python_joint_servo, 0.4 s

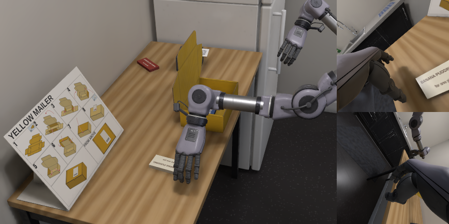R joints 17 -4 109 46 -110 -90, 486 -108 955, 33 20 -92, -30 95 10, 37, tips 15 21 124, 23 73 125, 5 73 126, -13 74 122, -34 74 109. L joints 36 28 51 -15 -86 85, 515 641 924, 0 0 -100, 19 -98 0, 96, tips 15 12 123, 26 -106 124, 5 -106 125, -16 -106 122, -39 -101 104. Torso joints 592. Base. Camera -50 1441 1809, 50 -65 -57, -82 -57 -7
right.servo_j([0.298, -0.076, 1.895, 0.804, -1.921, -1.578])
right.gripper.move(0.037)
right.move_thumb(0.015, 0.021, 0.124)
right.move_index(0.023, 0.073, 0.125)
right.move_middle(0.005, 0.073, 0.126)
right.move_ring(-0.013, 0.074, 0.122)
right.move_little(-0.034, 0.074, 0.109)
left.servo_j([0.627, 0.490, 0.894, -0.253, -1.508, 1.476])
left.gripper.move(0.096)
left.move_thumb(0.015, 0.012, 0.123)
left.move_index(0.026, -0.106, 0.124)
left.move_middle(0.005, -0.106, 0.125)
left.move_ring(-0.016, -0.106, 0.122)
left.move_little(-0.039, -0.101, 0.104)
torso.move(0.592)
base.move(0.000, 0.000, 0.000)

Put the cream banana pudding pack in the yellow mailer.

right.servo_j([0.307, -0.073, 1.887, 0.806, -1.919, -1.578])
right.gripper.move(0.038)
right.move_thumb(0.015, 0.020, 0.125)
right.move_middle(0.005, 0.074, 0.126)
right.move_ring(-0.013, 0.073, 0.122)
right.move_little(-0.033, 0.074, 0.109)
left.servo_j([0.638, 0.486, 0.882, -0.260, -1.503, 1.476])
left.move_little(-0.040, -0.102, 0.103)
base.move(0.021, -0.007, 0.000)
